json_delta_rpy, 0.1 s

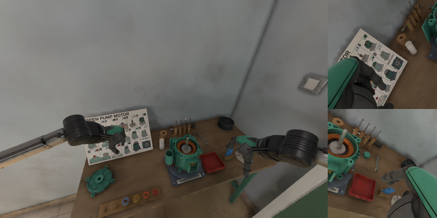R 398 -238 318, 0 -1 -100, 99 13 0, 96, tips 15 -13 123, 24 104 125, 7 107 126, -10 40 66, -21 39 60. L 399 230 319, 1 -1 -100, -99 14 -1, 13, tips 15 -27 124, 15 -67 125, 7 -44 74, -10 -40 66, -21 -40 59. Base. Camera 90 10 732, 83 9 -55, 11 -99 0

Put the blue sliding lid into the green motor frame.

{"base": {"forward": 9.2, "left": -28.5, "turn_left": 2.8}}
